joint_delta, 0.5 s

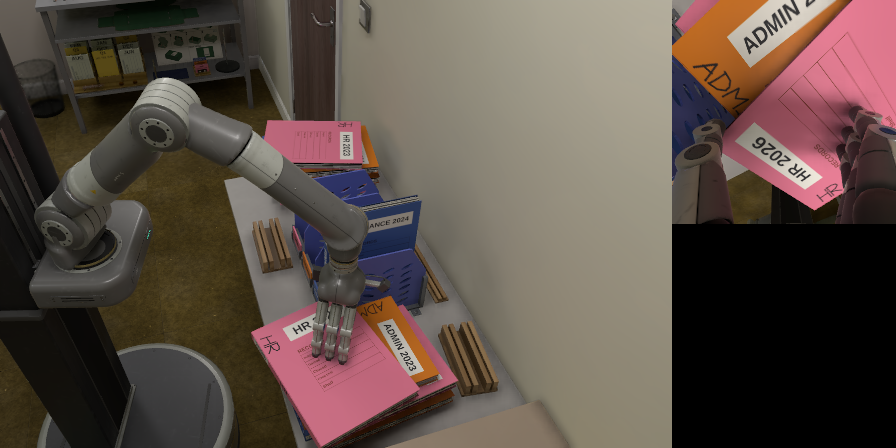R joints 16 38 8 95 -27 56 92, 628 -116 155, -2 -7 -100, -29 -95 8, 152, tips 0 -92 176, 30 94 177, 0 91 178, -30 91 178. Torso joints 733. Base. Camera 579 -915 1181, 3 74 -67, 100 -3 1

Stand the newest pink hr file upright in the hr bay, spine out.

R504482499490506525487500t500501500i500490502m500493501r500493500 B500500500
